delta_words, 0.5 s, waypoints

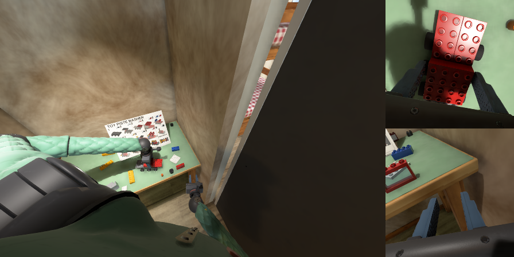R 6 919 410, -7 33 94, 100 5 6, 35. L -310 857 496, 0 100 0, 5 0 -100, 73. Base. Head 25 45. Camera 912, 0 71 70, 100 0 0

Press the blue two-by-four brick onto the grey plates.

R right 0 L right 2 up 26 away 1 close 1 B500500500 E499500
